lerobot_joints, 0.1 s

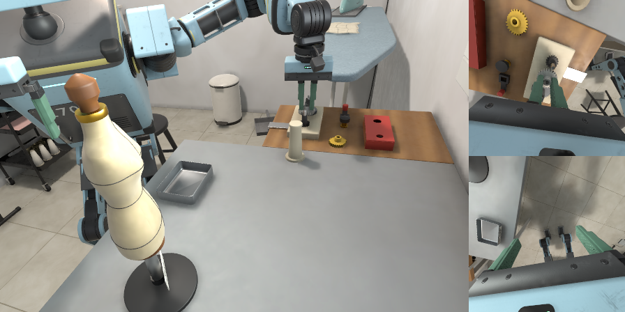R joints 152 10 -90 81 -65 98 -106, 499 5 192, 0 0 -100, 0 -100 0, 110. L joints 75 113 -43 105 106 -84 -27, 340 602 65, 0 0 -100, -44 -90 0, 15. Torso joints 262. Base. Camera 1003 283 410, -82 14 -56, 23 97 -10
{"right_j1.pos": 152.1, "right_j2.pos": 9.6, "right_j3.pos": -90.1, "right_j4.pos": 81.4, "right_j5.pos": -64.9, "right_j6.pos": 97.9, "right_j7.pos": -106.4, "right_grip.pos": 100, "left_j1.pos": 75.3, "left_j2.pos": 112.9, "left_j3.pos": -43.5, "left_j4.pos": 104.9, "left_j5.pos": 106.5, "left_j6.pos": -84.1, "left_j7.pos": -27.0, "left_grip.pos": 14, "t1.pos": 262.1, "forward.pos": 0.0, "left.pos": 0.0, "turn_left.pos": 0.0}

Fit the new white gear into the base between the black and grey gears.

{"right_j1.pos": 152.1, "right_j2.pos": 9.6, "right_j3.pos": -90.1, "right_j4.pos": 81.4, "right_j5.pos": -64.9, "right_j6.pos": 97.9, "right_j7.pos": -106.4, "right_grip.pos": 100, "left_j1.pos": 75.2, "left_j2.pos": 112.8, "left_j3.pos": -43.8, "left_j4.pos": 105.0, "left_j5.pos": 106.4, "left_j6.pos": -83.8, "left_j7.pos": -27.0, "left_grip.pos": 9, "t1.pos": 262.1, "forward.pos": 0.0, "left.pos": 0.1, "turn_left.pos": 0.0}
